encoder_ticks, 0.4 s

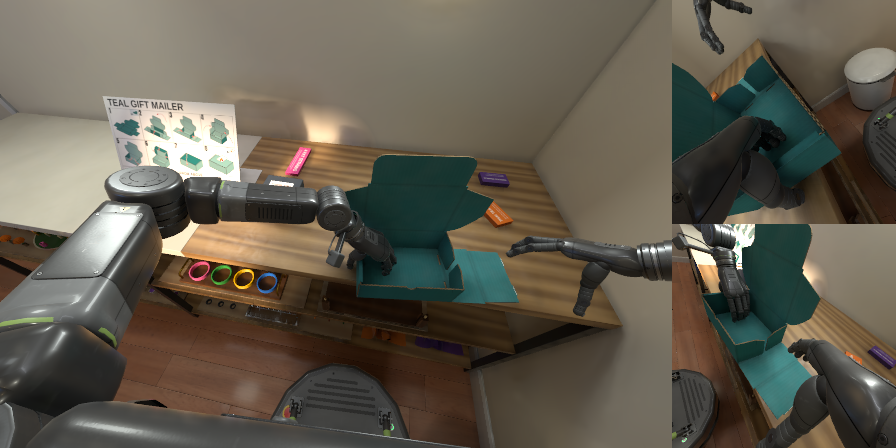R joints -3 57 24 105 97 -88 -21, 346 -384 920, -19 33 -92, 82 57 3, 96, tips 15 -25 116, 21 117 118, 4 118 119, -13 119 114, -28 114 95. L joints 82 23 -101 98 88 -45 -18, 395 -40 820, 0 7 -100, 1 100 7, 73, tips 15 -3 125, 21 -93 125, 4 -90 125, -12 -91 122, -28 -93 108. Torso joints 280. Base. Head 6 48. Camera 91 8 1365, 63 7 -77, 10 -99 -1
2009,2693,2326,3245,3156,1052,1813,96,15,-25,116,21,117,118,4,118,119,-13,119,114,-28,114,95,2977,2308,904,3159,3045,1537,1838,73,15,-3,125,21,-93,125,4,-90,125,-12,-91,122,-28,-93,108,280,0,0,2048,2116,2594

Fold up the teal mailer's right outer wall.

2062,2710,2193,3312,2943,1169,2011,96,15,-14,122,21,106,124,4,107,126,-13,107,122,-28,104,102,2979,2297,892,3160,3024,1529,1872,72,15,-6,125,21,-92,125,3,-96,126,-12,-91,122,-27,-92,108,280,0,0,2048,2116,2594
